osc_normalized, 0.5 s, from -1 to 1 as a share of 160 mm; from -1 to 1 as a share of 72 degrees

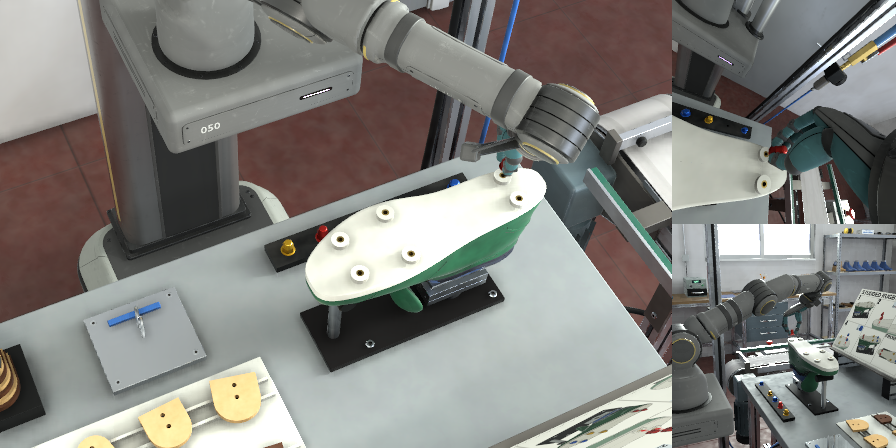R 479 211 222, 0 0 -100, -87 49 0, 8, tips 12 27 104, 19 47 105, 5 49 106. Base. Camera 1105 -370 1223, -51 29 -81, 44 90 5

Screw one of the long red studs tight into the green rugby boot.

[-0.003, -0.006, -0.076, 0.000, 0.000, 0.000, 1.00, 0.000, 0.000, 0.000, 0.000, 0.000, 0.000, 0.000, 0.000, 0.000, 0.000, 0.000, 0.000]
